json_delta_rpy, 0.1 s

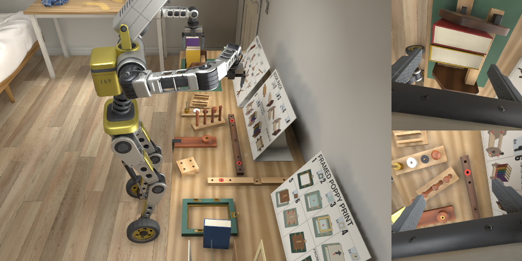R 508 -36 256, 5 22 -97, 98 -19 1, 110. L 428 537 209, 0 0 -100, 98 -18 0, 110. Base. Camera 104 -1294 1068, 14 75 -65, 98 -18 0

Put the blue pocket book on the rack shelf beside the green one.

{"right": {"position": {"x": -8.6, "y": -24.7, "z": -3.5}, "rotation": {"roll": -0.8, "pitch": 0.0, "yaw": -0.2}}, "left": {"position": {"x": 0.0, "y": 0.0, "z": 1.9}}}
